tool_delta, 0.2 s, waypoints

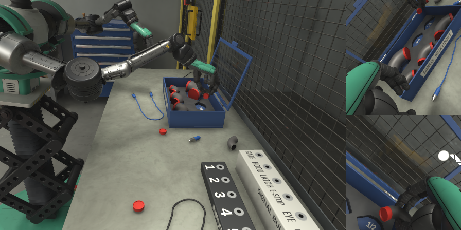R 147 332 880, 17 98 -6, 98 -16 13, 13, tips 13 35 123, 24 62 126, 7 64 127, -10 43 56, -22 42 51. L -127 264 1158, 0 100 0, -94 0 33, 32, tips 15 -23 125, 24 -71 125, 6 -70 125, -10 -40 66, -22 -39 60. Base. Camera 462, 2 45 89, 100 -5 0

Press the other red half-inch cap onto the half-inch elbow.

R502503528493499505487t505526489i497487495m499484493r500500500l501499501 L500500500500500500501t500500500i500500500r500500500l500500500 B500500500
